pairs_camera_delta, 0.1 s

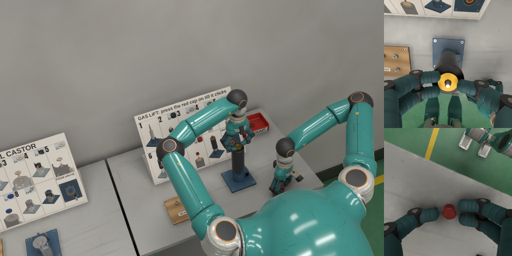R 361 241 1759, 9 73 68, -68 54 -49, 25, tips 0 -21 129, 12 22 130, -12 22 130. L 175 72 1682, 8 73 68, 93 -31 21, 22, tips 0 21 129, 12 -18 131, -12 -18 131. Base. Camera 1404, -8 -73 -68

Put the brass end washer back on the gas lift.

R: position x=+0 y=+0 z=+0 grip=-2 thumb thumb_x=+0 thumb_y=+1 thumb_z=+1 index index_x=+0 index_y=-2 index_z=+1 middle middle_x=+0 middle_y=-2 middle_z=+1 | L: position x=+0 y=+0 z=+0 grip=-15 thumb thumb_x=+0 thumb_y=-4 thumb_z=-2 index index_x=+0 index_y=+4 index_z=-2 middle middle_x=+0 middle_y=+4 middle_z=-1
